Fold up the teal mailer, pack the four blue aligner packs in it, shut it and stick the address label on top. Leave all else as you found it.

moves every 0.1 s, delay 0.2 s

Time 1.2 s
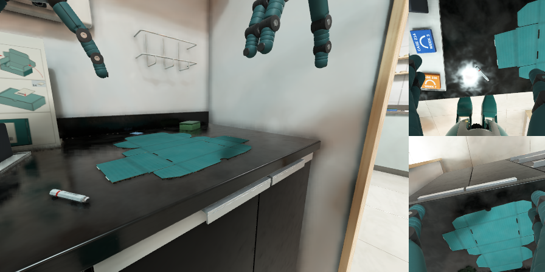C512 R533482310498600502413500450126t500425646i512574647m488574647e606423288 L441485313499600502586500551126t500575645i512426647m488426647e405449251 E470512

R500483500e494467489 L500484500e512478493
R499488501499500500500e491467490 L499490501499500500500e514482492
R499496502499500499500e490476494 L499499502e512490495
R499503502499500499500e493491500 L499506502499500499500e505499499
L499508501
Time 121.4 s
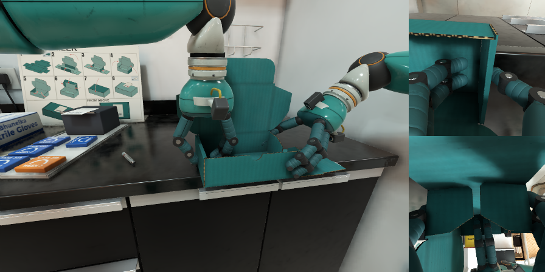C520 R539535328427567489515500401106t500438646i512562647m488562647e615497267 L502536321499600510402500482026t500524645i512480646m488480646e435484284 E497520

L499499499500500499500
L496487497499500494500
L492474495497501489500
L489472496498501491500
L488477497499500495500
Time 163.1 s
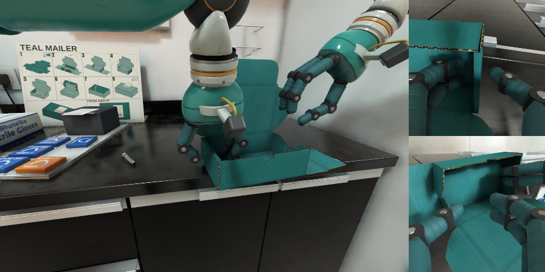C520 R544513326441581496422442478032t500475645i512524647m488524647e621476266 L505535317502595530403509477029t500524645i512477646m488477646e431479284 E497520

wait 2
L500498500t500502500i500499500m500499500
L501488500499500498500t500503500i500497500m500497500
L502476501498501496500t500505500i500496500m500495500
L501474500499502495500i500496500
R500501500 L499477499499503495500t500504500i500496500m500496500
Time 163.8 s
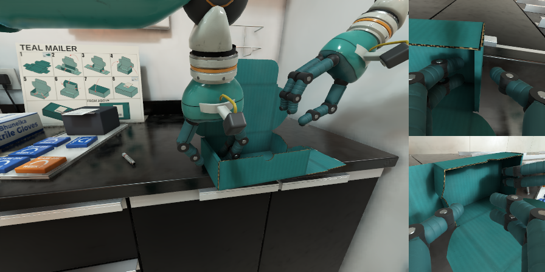C520 R545513326441581496422442478032t500475645i512524647m488524647e622476266 L505533317503595530403510477032t500525645i512476646m488476646e430478284 E497520

L496483498499505495500t500504500i500496500m500496500
L493487498500506495500t500504500i500496500m500496500
L491492497501507495500t500504500i500495500m500495500e479497495
L490494496501507495500t500504500i500496500m500496500
L489496496502508495500t500504500i500495500m500495500
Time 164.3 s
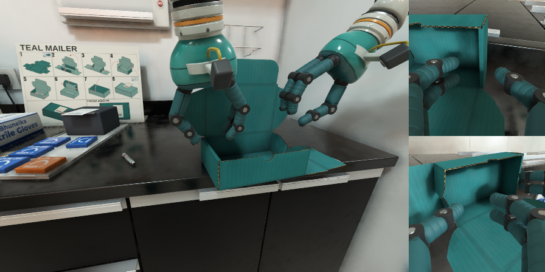C520 R545514326441581496422442478032t500475645i512524647m488524647e622476266 L504521317514595528403519484044t500532645i512470646m488470646e424474283 E497520

L488497496502508495500t500504500i500496500m500496500
L487498496502508495500t500505500i500495500m500495500
L488497496502509494500
L488498496502509495500t500505500i500495500m500495500
L488499497502509495500
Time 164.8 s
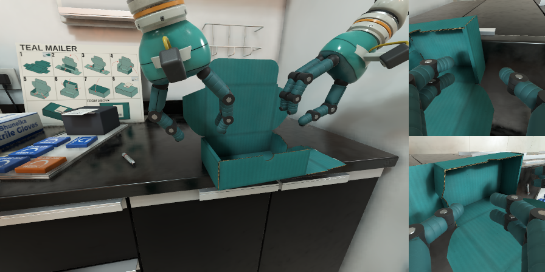C520 R545514326441581496422442478032t500475645i512524647m488524647e622476266 L498519314527592528404528499057t500537645i512464646m488464646e411475279 E497520

L490500498503510495500t500505500i500495500m500495500
L490501498504511496500
L491501498504511496500t500505500i500495500m500495500
L492502498504511496500
L492504499505511497500t500505500i500495500m500495500
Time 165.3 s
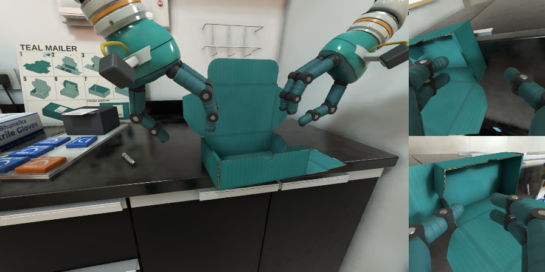C520 R545514326441581496422442478032t500475645i512524647m488524647e622476266 L493518313540588527409536519069t500544645i512458646m488458646e400478273 E497520

L492504500506512497500
L493504500506512497500t500505500i500494500m500494500
L493505500506512497500t500503500i500497500m500497500
L494506500507513497500t500505500i500495500m500495500
L494506501507513497500t500503500i500497500m500497500
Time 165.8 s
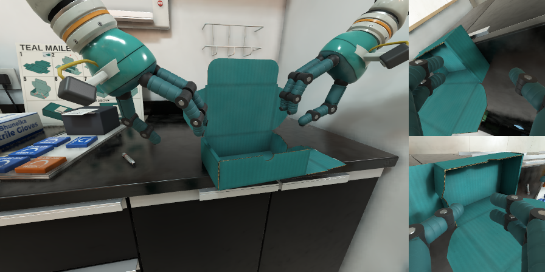C520 R545514326441581496422442478032t500475645i512524647m488524647e622476266 L489520312550583526416538539080t500549645i512452647m488452647e392481266 E497520

L495506501507513497500t500506500i500494500m500494500
L495506501507512497500t500502500i500498500m500498500
L496506501508512498500t500506500i500494500m500494500
L496506501508512498500t500502500i500497500m500497500
L497506501507511498500t500506500i500494500m500494500
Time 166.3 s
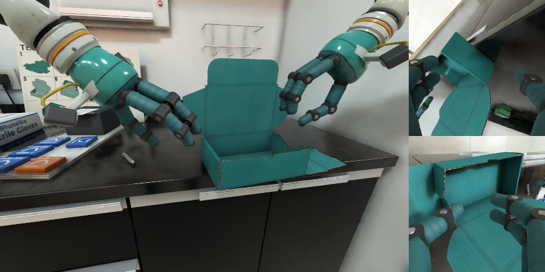C520 R545514326441581496422442478032t500475645i512524647m488524647e622476266 L486523312561576522432535564094t500556645i512445647m488445647e387485261 E497520

L499506502508511499500t500502500i500498500m500498500
L500507502508511499500t500506500i500494500m500494500
L501507502508510499500t500503500i500497500m500497500
L502506501508509500500t500506500i500494500m500494500e500503499
L503506501509509500500t500502500i500497500m500497500
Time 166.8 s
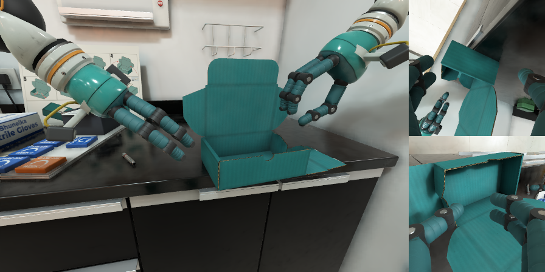C520 R545514326441581496422442478032t500475645i512524647m488524647e622476266 L485526313567571519449526582106t500562646i512439647m488439647e385489258 E497520

L504506502509509500500t500506500i500494500m500494500
L505507502508508501500t500503500i500498500m500498500
L507507503508508501500t500506500i500495500m500495500
L510508504509508500500t500503500i500497500m500497500
L516509505508507500500t500504500i500495500m500495500
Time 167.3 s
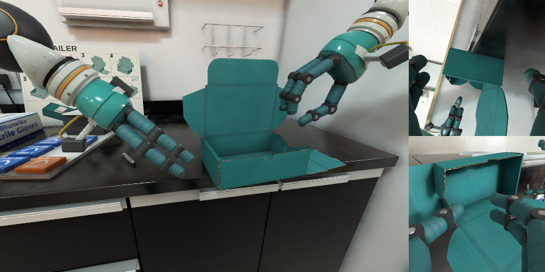C520 R545514326441581496422442478032t500475645i512524647m488524647e622476266 L487529314570569519464512592121t500570645i512431647m488431647e386492258 E497520

L522509507506505500500
L526508507503503500500
L526507507
L527506507
L525506506
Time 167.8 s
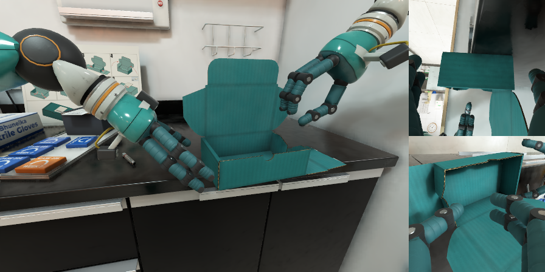C520 R545514326441581496422442478032t500475645i512524647m488524647e622476266 L496534317572566519475501597126t500575645i512426647m488426647e393497263 E497520

L515504504
L505501502
hold
Lt500495500i500505500m500505500
Lt500488500i500512500m500512500
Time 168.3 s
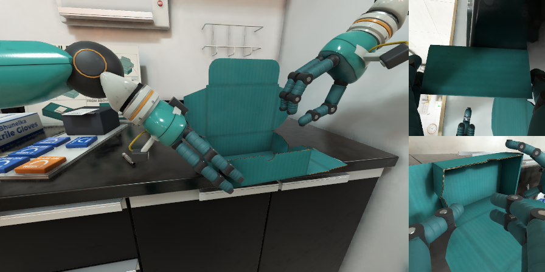C520 R545514326441581496422442478032t500475645i512524647m488524647e622476266 L506536320572567519475500597126t500575645i512426647m488426647e402499268 E497520

Lt500488500m500511500
Lt500490499i500510499m500510499
Lt500497502i500502501m500502501
Lt500486504i500510503m500509503
Lt500474504i500518504m500518504
